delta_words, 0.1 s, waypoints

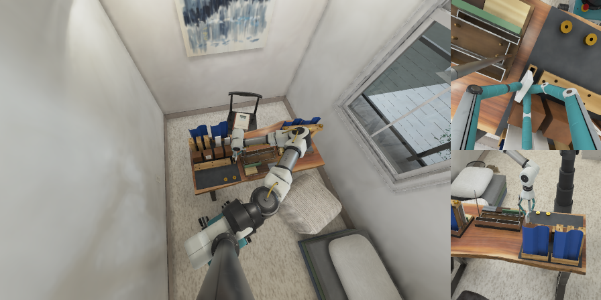R 81 1122 523, 1 100 0, -100 1 -10, 6, tips 0 -14 199, 4 6 197, -5 6 197. Base. Camera 2010, 0 89 45, 100 0 0

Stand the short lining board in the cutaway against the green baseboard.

R right 90 up 30 away 20 tipnear 1 cw 42 tipright 1 close 6t500516494i488489493m513490494 B500500500
